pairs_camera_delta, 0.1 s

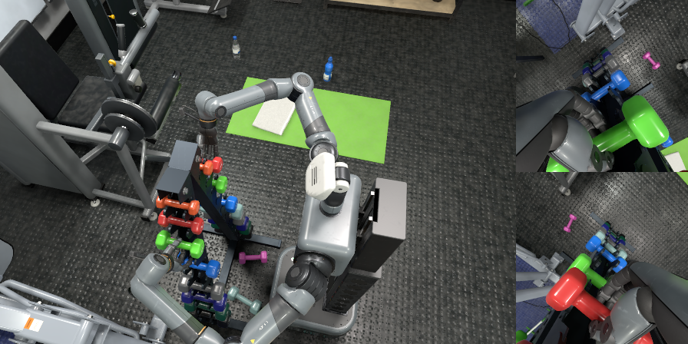R -213 -43 1349, -18 98 -10, 14 13 98, 19, tips 17 31 122, 25 67 125, 6 67 125, -18 112 119. L -282 262 1285, 23 -56 80, -2 -82 -57, 22, tips 14 -29 123, 25 -66 125, 6 -69 125, -19 -114 118. Base. Camera 2234, -4 -51 -86

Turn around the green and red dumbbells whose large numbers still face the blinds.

R: position x=-3 y=+20 z=-6 rotation rx=-0.1 ry=+0.0 rz=+0.2 grip=-15 thumb thumb_x=+4 thumb_y=+23 thumb_z=-9 index index_x=-2 index_y=-20 index_z=-7 middle middle_x=+0 middle_y=-15 middle_z=-6 ring ring_x=+0 ring_y=+0 ring_z=+0 | L: position x=+8 y=-14 z=+13 rotation rx=+0.2 ry=-0.1 rz=+0.1 grip=-15 thumb thumb_x=+4 thumb_y=-22 thumb_z=-7 index index_x=-1 index_y=+20 index_z=-7 middle middle_x=+0 middle_y=+13 middle_z=-5 ring ring_x=+0 ring_y=+0 ring_z=+0 | base forward=+0 left=+0 turn_left=+0.0
